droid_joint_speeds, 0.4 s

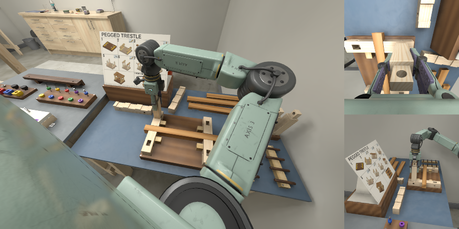R joints 11 110 -82 107 -68 91 -13, 544 332 171, 0 0 -100, 93 36 0, 39. Torso joints 608. Base. Head 31 49. Camera 223 41 575, 56 34 -75, 52 -85 0

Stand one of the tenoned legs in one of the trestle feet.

[-0.01, 0.01, 0.01, -0.02, 0.02, 0.02, -0.01, 0.55, 0.000, 0.000, 0.000, 0.000, 0.00, 0.00]
